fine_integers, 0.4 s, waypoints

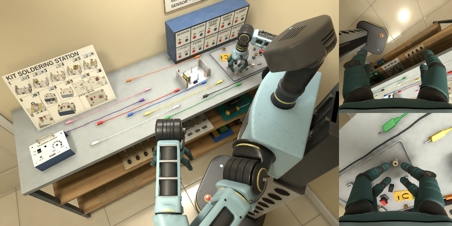R 268 -452 46, 0 0 -100, 90 44 0, 21, tips 19 -19 131, 19 19 131, -19 18 131, -19 -18 131. L 298 244 216, 0 0 -100, 94 35 1, 112, tips 19 66 131, 19 -66 131, -19 -66 131, -19 66 131. Base. Camera 137 479 963, 29 -46 -84, -88 -47 -5
26826,-45225,4604,16631,26635,43,2098,1863,-1865,13072,1857,1854,13092,-1857,1810,13117,-1857,-1804,13119,29785,24379,21638,17945,25778,97,11170,1857,6608,13105,1857,-6608,13104,-1857,-6608,13104,-1857,6613,13102,0,0,0

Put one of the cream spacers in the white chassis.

26863,-45209,2881,16623,26636,-87,2085,1863,-1871,13068,1857,1858,13161,-1857,1791,13163,-1857,-1850,13144,29794,24371,21636,17943,25777,87,11170,1857,6611,13104,1857,-6608,13104,-1857,-6608,13104,-1857,6614,13101,1,0,1
